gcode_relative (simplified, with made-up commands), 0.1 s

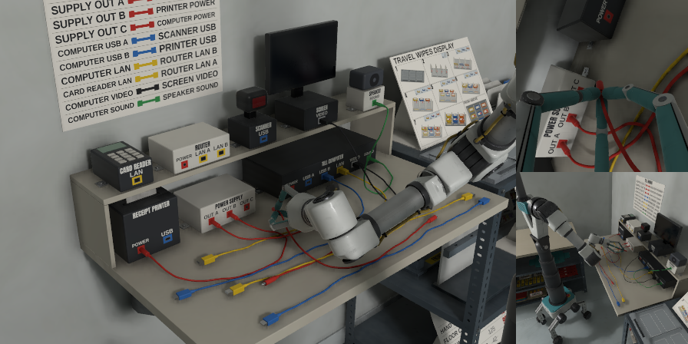R 563 -375 900, 62 -65 -44, -30 32 -90, 2, tips 0 -9 199, 6 3 200, -6 3 200. Base. Camera 107 860 1621, 35 -84 -42, -93 -38 -1

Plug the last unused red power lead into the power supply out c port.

G91 G1 X-3.2 Y3.1 Z1.8 A0.0 B0.0 C0.0 S0.0
